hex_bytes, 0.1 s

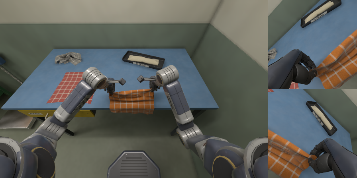R 114 501 379, 1 99 -10, -3 10 99, 0, tips 16 44 122, 20 58 125, 4 55 124, -12 52 122, -27 54 109. L -133 503 364, -1 99 -11, -4 -11 -99, 0, tips 16 -43 122, 20 -57 125, 4 -57 125, -12 -53 122, -27 -55 109. Base. Head 0 52. Camera 1462, 0 79 61, 100 0 0

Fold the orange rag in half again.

7FD8917BE7DB7FE801FFD8008008008008008008008008008008008008008008007F976F7C081E7FE800FFF800800800800800800800800800800800800800800800800800800800800
